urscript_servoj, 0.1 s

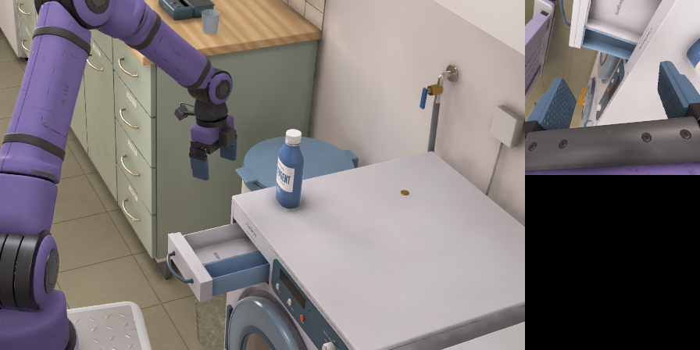R joints 22 43 -30 99 20 44 80, 681 -514 1017, -8 -7 -99, 65 -76 0, 94. Camera -910 -92 2035, 80 -27 -53, -28 -96 6
servoj([0.3780, 0.7464, -0.5247, 1.7314, 0.3551, 0.7718, 1.3885])
rq_move(0)

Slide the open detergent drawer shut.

servoj([0.3432, 0.7286, -0.4937, 1.8420, 0.3176, 0.6533, 1.2931])
